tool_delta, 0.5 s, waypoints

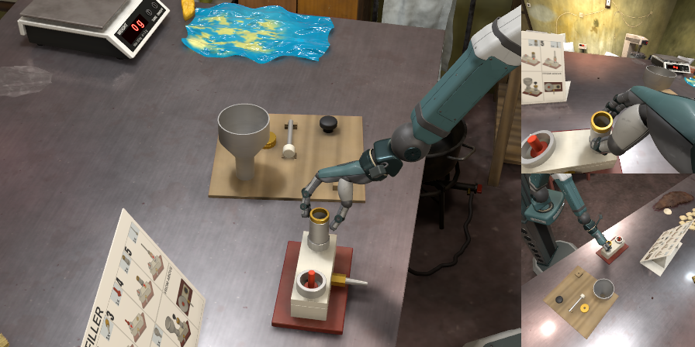R 105 1193 1257, -34 84 -43, -79 0 61, 46, tips 15 15 124, 25 76 126, 7 76 125. Base. Camera 1334, -1 65 76, 100 1 0

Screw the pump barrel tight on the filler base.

R521498513506491490499t500502500i499500499m499500501 B500500500
